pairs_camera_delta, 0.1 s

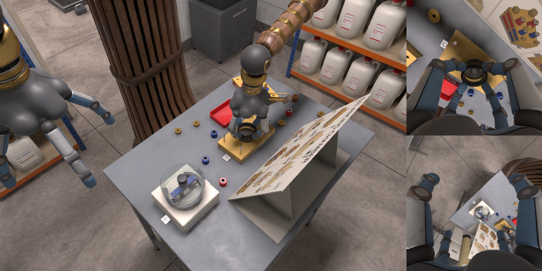R -288 24 569, 5 63 78, 72 -56 41, 195, tips 0 -110 179, 109 0 179, 0 109 179, -109 0 179. L 154 -26 968, 5 63 78, 61 60 -52, 59, tips 0 38 178, 38 0 178, 0 -40 179, -40 0 178. Base. Camera 816, -5 -63 -78

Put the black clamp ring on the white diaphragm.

R: thumb thumb_x=+0 thumb_y=+0 thumb_z=+0 index index_x=+0 index_y=+0 index_z=+0 middle middle_x=+0 middle_y=+0 middle_z=+0 | L: position x=+2 y=+5 z=+6 rotation rx=+0.0 ry=+1.8 rz=-1.5 grip=-15 thumb thumb_x=+0 thumb_y=-13 thumb_z=-6 index index_x=-18 index_y=-1 index_z=-8 middle middle_x=+0 middle_y=+20 middle_z=-8 ring ring_x=+18 ring_y=+0 ring_z=-7 | base forward=+0 left=+0 turn_left=+0.0
